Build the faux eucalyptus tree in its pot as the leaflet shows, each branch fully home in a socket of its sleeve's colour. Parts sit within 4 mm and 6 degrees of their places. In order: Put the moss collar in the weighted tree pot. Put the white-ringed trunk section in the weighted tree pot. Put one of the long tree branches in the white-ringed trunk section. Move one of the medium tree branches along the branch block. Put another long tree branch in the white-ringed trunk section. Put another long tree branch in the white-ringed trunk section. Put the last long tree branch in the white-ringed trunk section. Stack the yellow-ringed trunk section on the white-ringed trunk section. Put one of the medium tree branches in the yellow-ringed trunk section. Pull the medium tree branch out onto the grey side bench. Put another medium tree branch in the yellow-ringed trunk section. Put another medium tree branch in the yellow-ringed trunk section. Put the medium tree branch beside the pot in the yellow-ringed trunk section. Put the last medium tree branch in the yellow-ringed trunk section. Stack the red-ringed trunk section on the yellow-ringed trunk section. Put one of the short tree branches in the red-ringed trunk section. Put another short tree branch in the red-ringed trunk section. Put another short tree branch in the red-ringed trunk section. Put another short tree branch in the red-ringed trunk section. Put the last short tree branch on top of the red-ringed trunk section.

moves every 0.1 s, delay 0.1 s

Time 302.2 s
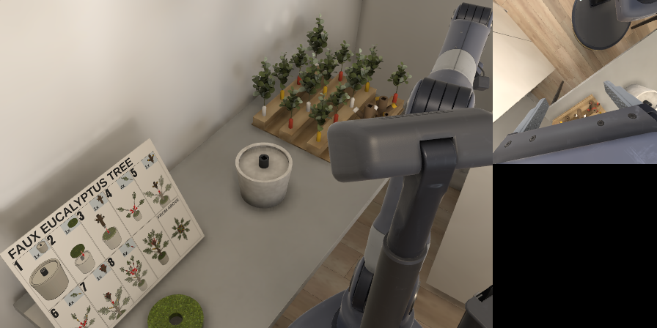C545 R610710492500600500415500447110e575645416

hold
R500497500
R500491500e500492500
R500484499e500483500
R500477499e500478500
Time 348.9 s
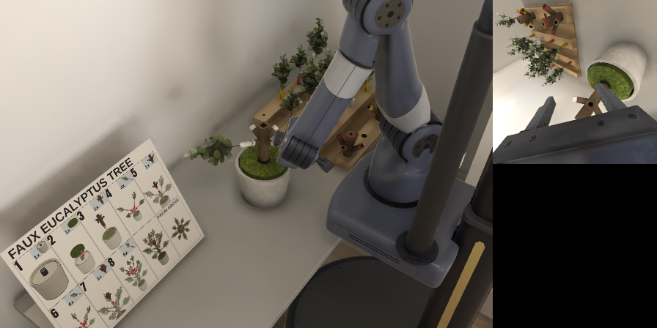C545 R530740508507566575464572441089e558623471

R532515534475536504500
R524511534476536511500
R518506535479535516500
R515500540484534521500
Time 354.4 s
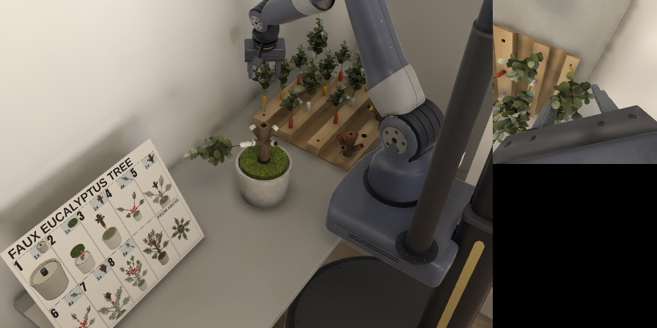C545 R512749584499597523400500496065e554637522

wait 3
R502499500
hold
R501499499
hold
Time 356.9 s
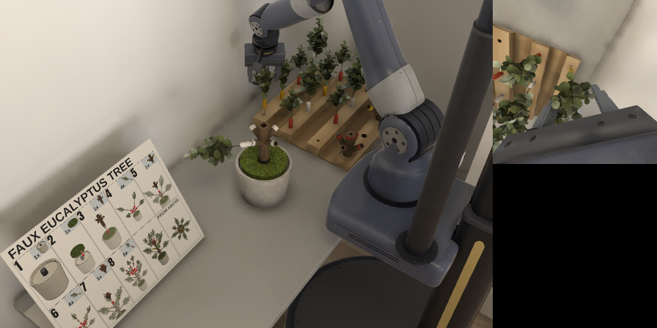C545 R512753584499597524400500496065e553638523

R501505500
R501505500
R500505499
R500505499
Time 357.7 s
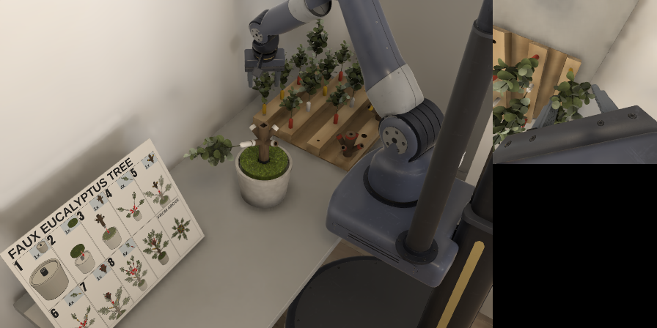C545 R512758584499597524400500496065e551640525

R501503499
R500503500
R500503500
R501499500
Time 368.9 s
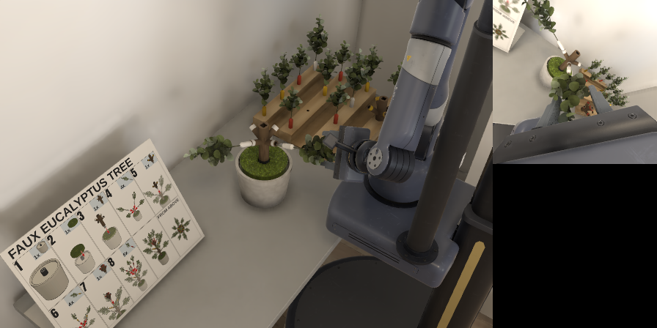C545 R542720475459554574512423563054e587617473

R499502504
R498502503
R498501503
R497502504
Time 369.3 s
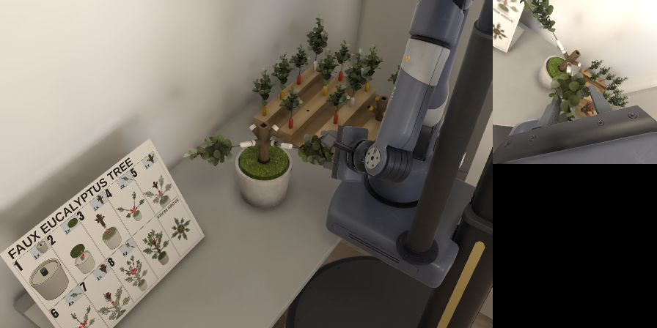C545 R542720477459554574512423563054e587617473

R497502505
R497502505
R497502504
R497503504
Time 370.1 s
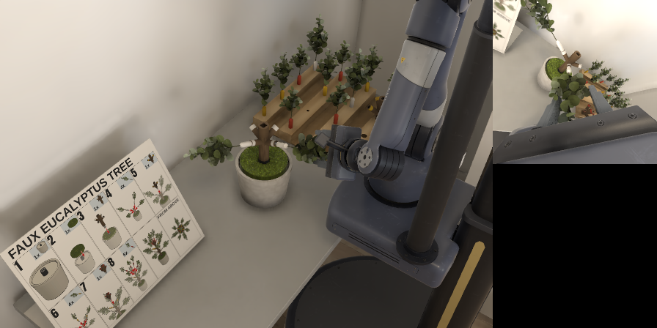C545 R539723480459554574512423563054e586617471

R498502504
R498501503
R498501503
R498502503
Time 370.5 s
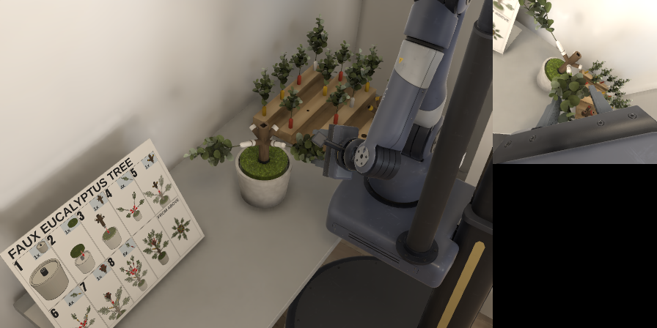C545 R538723481459554574512423563054e585618471

R500500501
R501500500
hold
R500500501500500500500
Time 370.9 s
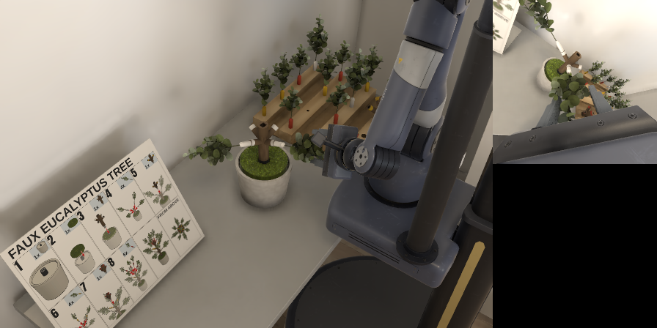C545 R538723481459554574512423563054e585618471

hold
hold
R500500500500500500538
hold
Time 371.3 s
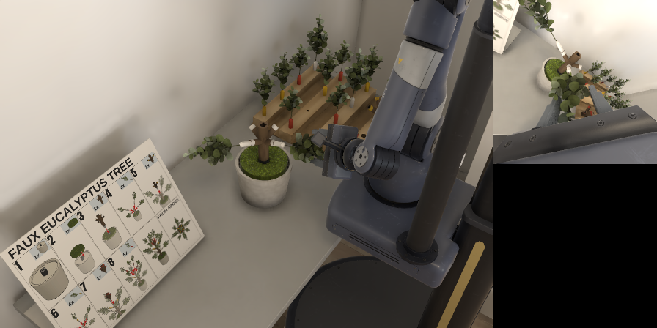C545 R538723481459554574512423563055e584618470

R501500501
hold
hold
hold
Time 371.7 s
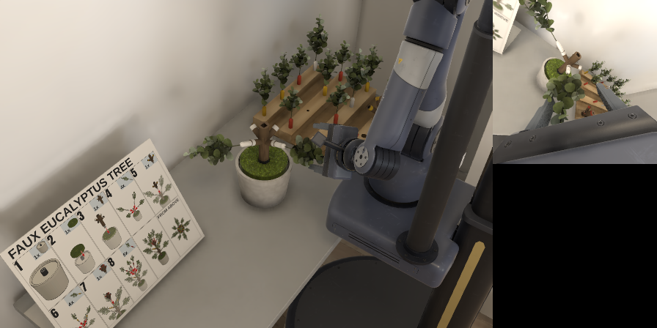C545 R538724481459554574512423563086e585618470

hold
R502498498
R504494493
R508488484
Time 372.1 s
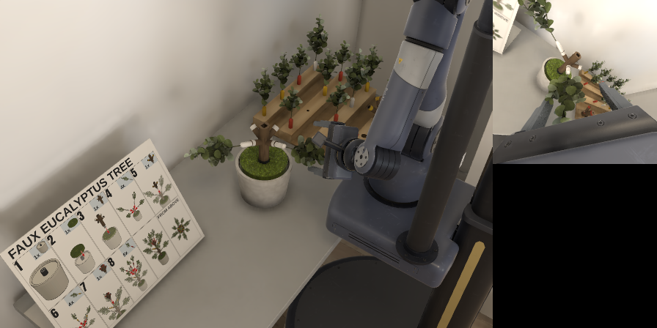C545 R538723481459554574512423563092e585618471

R511481475
R499478474500501500500
R479478478499503500500
R471486493495511503500
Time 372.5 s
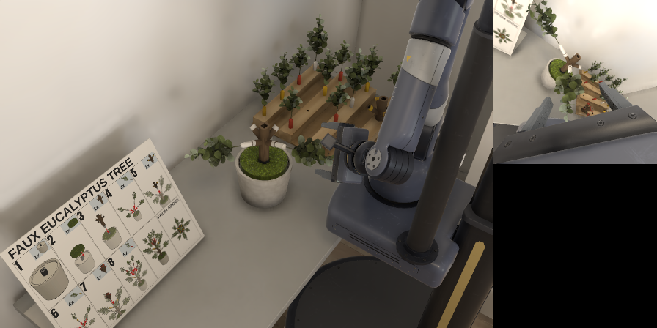C545 R540716471459554574512423563092e587617473

R477498512490522507500
R485507524487531510500
R491512529486536512500
R494512531486538513500
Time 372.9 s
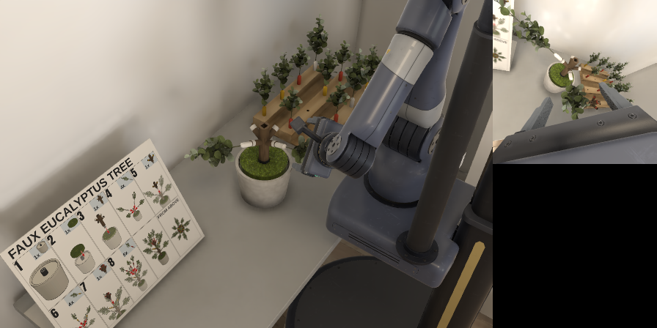C545 R530715475481562576543436564092e583618472

R495512532487539514497
R496511531489538515500
R497511532491539516500
R497510533492540516500
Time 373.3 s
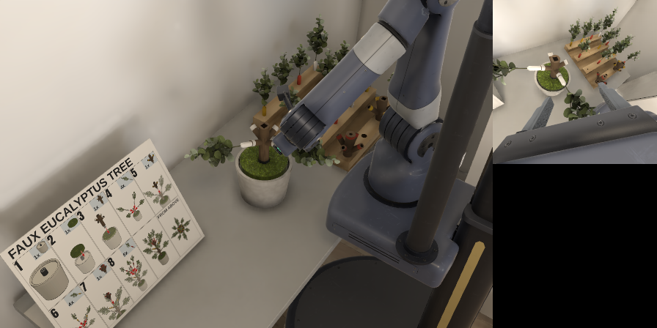C545 R527720489508575566584459536089e578618474

R498509534493540516500
R499508534494539515500
R500507536495540515500
R500506537497540515500
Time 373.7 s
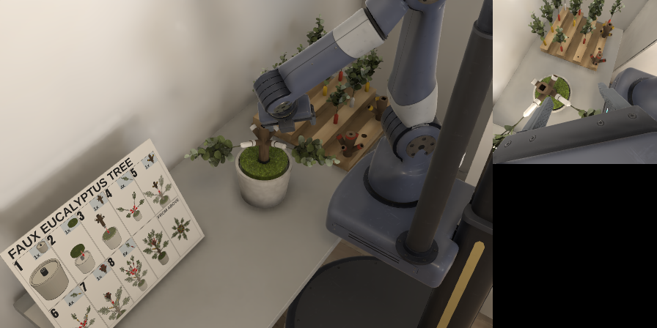C545 R526724503524585547597482482089e575618479

R502505538498540515500
R504505540499539515500
R507504542500539514500
R509503542501540514500
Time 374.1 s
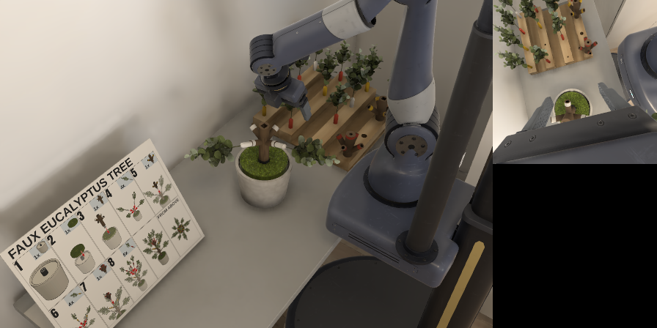C545 R527726520527592528571500430089e574619485

R512502544501540514500
R515501545502540513500
R519501547503541512500
R522500547503540512500
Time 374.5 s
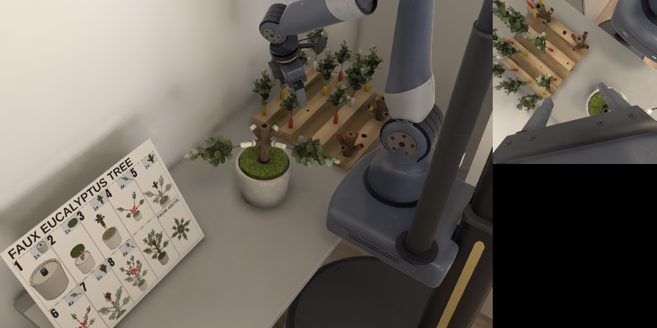C545 R533727540521597514516511402089e575619492

R526499548503540512500
R531498548504540512500
R535498546505540511500
R541497545505540511500
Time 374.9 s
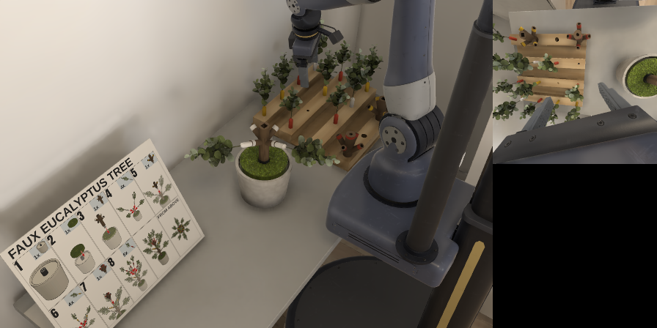C545 R543727558511599509462513408089e577620497

R546496544505540511500
R550495542505540510500
R552495538506539509500
R548498532505533508500
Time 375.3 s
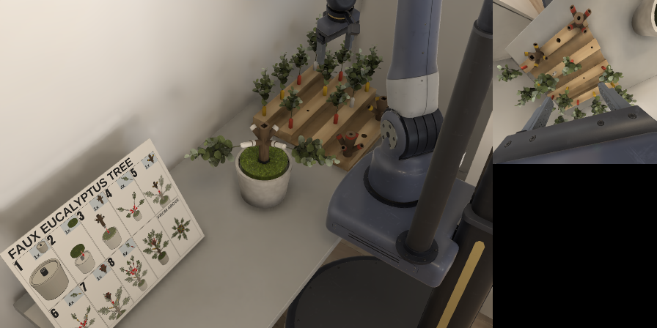C545 R566725579500599513411506454089e585621504

R540504525504526506500
R526510516503516503500
R510516508502507501500
R501514503
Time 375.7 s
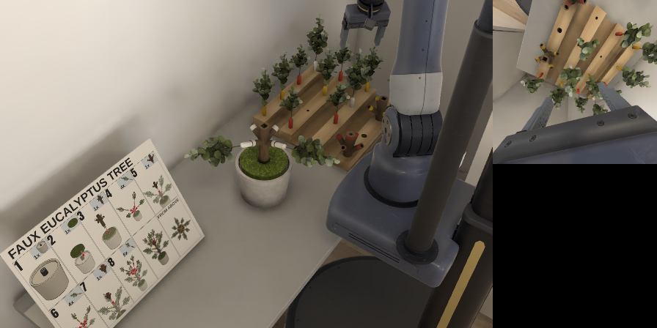C545 R581727588497598519401500486089e588622509

R499508501
R500503500
hold
hold
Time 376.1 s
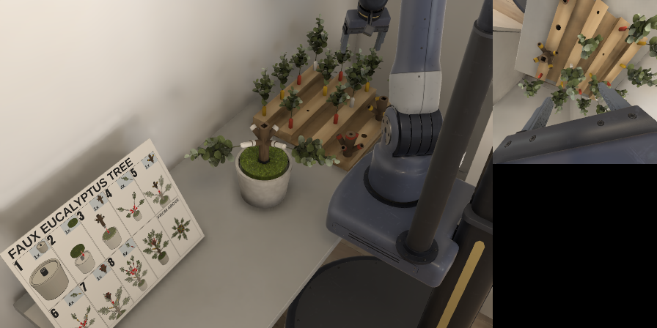C545 R580731589497598519401500487089e588623511

hold
hold
R500499499
hold
R500499499
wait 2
R500501500
R499507501
R499516503
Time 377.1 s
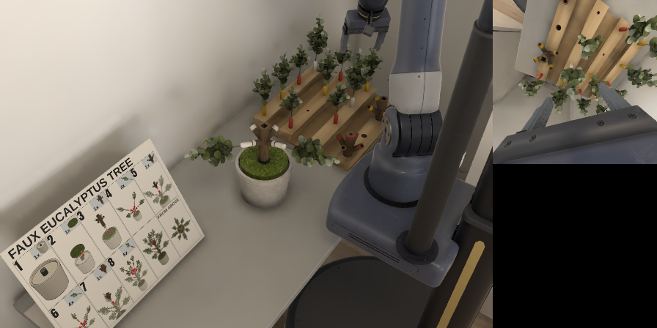C545 R580731589497598519401500487089e588623510

R498527505
R498535507
R498537507
R498531506501499500500
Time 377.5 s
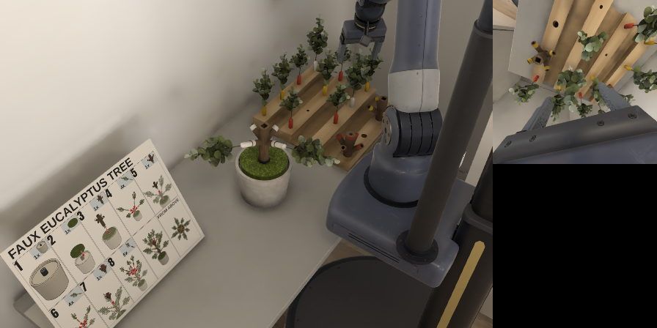C545 R579744592497598519401500487089e587628522

R498520504
R499509501500500500460
R500503500500500500460
R500500500500500500460
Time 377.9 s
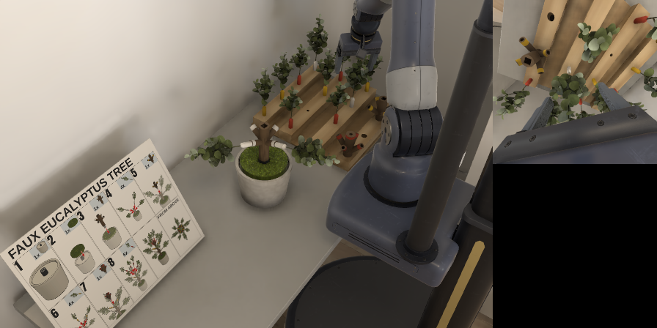C545 R579751593497598519401500486083e586631526

R500500499500500500460
R500500499500500500460
R500499499500500500460
R501499500500500500490
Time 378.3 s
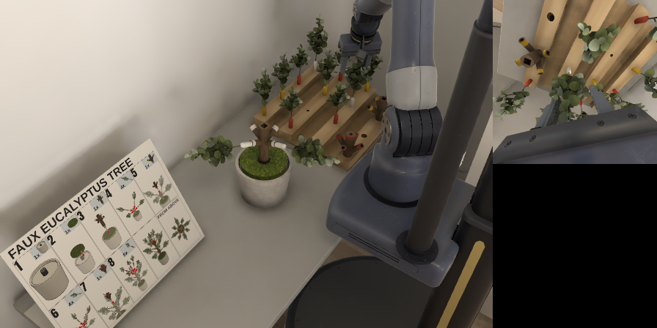C545 R579752593497598519401500486055e586631526

R501499500500500500490
R500499500501500500490
R500496500
R500490500
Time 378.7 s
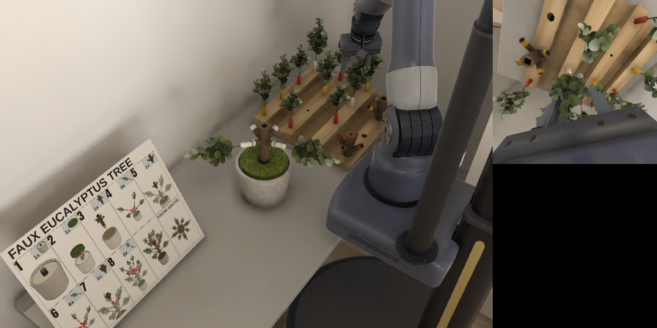C545 R579751593497598519401500486054e586631526

R501482500
R501475497499501500500
R505469485496506501500
R508467470491512502500
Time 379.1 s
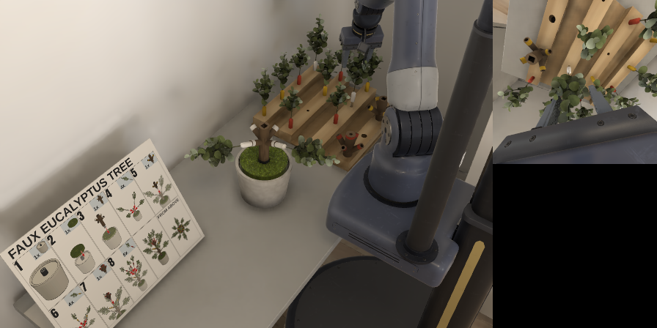C545 R579743592497598518401499487054e587626518

R506468456486516505500
R499474447482518507500
R486481444479517511500
R472486445477515515500
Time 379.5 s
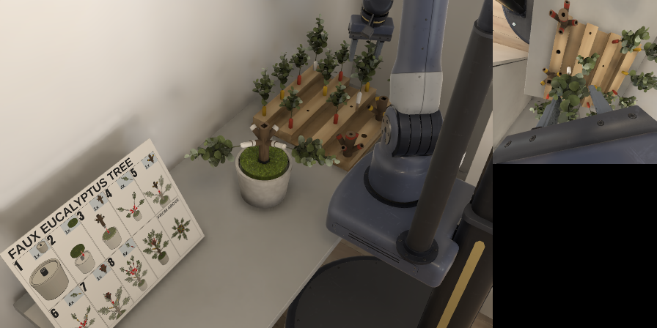C545 R580730573491600499401491512054e589621505

R457489449476512520500
R448488453476509524500
R446485460477508526500
R452482469480507525500
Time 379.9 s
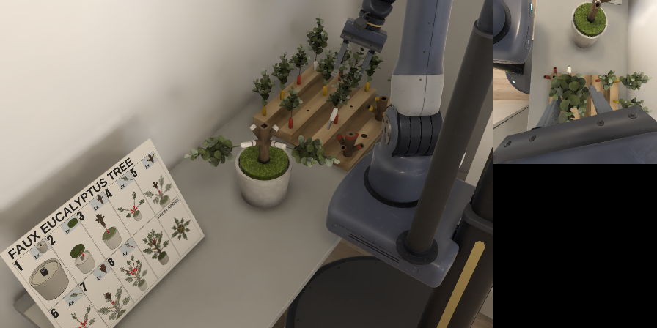C545 R564726554464589474409473532054e589621504

R463482478484505520500
R475485486489504515500
R486491493494502508500
R494496496497501504500
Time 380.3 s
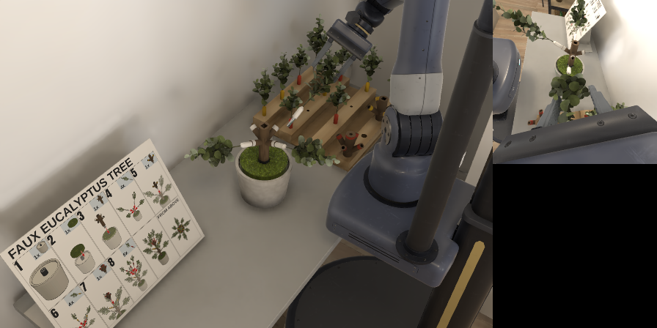C545 R547718543437566459424457548054e588622507

R498499499
hold
hold
hold
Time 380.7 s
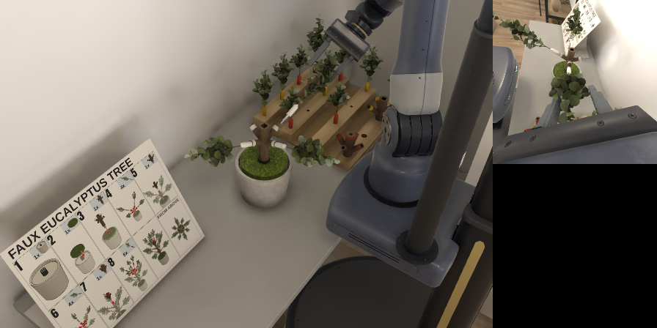C545 R546718543436564458425456549054e588622507

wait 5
R498501499499500501500
R497502500
R497502500499500501500
R498501500499500501500
hold
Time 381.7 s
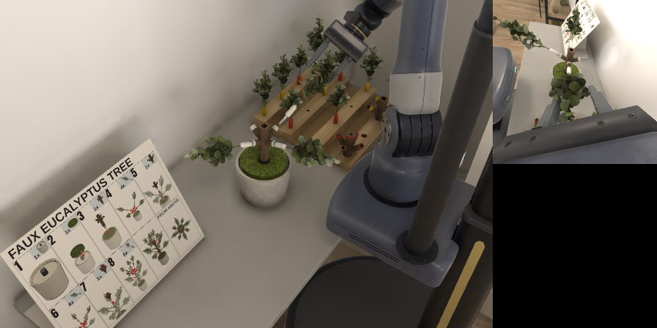C545 R545719543435562457425456550054e588622509

hold
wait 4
R500500498
R500501498
R499502498
